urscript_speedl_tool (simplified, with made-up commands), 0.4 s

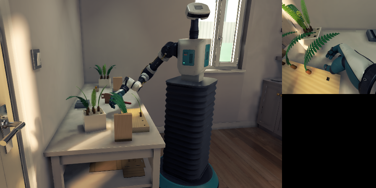R -165 433 1285, 14 72 -67, -99 5 -15, 26, tips 15 26 125, 24 67 125, 6 67 125, -10 40 66, -22 39 60. Base. Camera 1269, 0 26 97, 100 -1 0

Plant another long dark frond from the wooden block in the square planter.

speedl(in_tool([0.053, -0.097, 0.025, -0.02, 0.28, -0.05]), a=5)
rq_move(186)
set_thumb([0.000, 0.000, 0.000])
set_index([0.000, 0.000, 0.000])
set_middle([0.000, 0.000, 0.000])
set_ring([0.000, 0.000, 0.000])
set_little([0.000, 0.000, 0.000])
set_base([0.000, 0.000, 0.000])
